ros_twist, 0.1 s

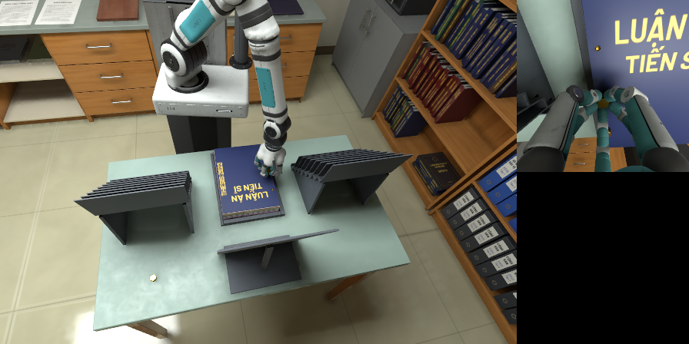R 277 306 77, 0 0 -100, -75 -66 0, 15, tips 0 -16 146, 15 -5 146, 9 13 145, -9 12 146, -15 -5 146. Base. Camera 907 184 978, -57 7 -82, 2 100 8

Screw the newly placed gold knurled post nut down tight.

twist: {linear: {x: 0.000, y: 0.000, z: 0.000}, angular: {x: 0.04, y: -0.01, z: -0.26}}
gripper: {position: 0.000}
thumb: {thumb_x: 0.000, thumb_y: 0.010, thumb_z: -0.005}
index: {index_x: 0.000, index_y: 0.000, index_z: 0.000}
middle: {middle_x: 0.000, middle_y: 0.000, middle_z: 0.000}
ring: {ring_x: 0.010, ring_y: 0.000, ring_z: -0.009}
little: {little_x: 0.000, little_y: 0.000, little_z: 0.000}
cmd_vel: {linear: {x: 0.000, y: 0.000}, angular: {z: 0.00}}
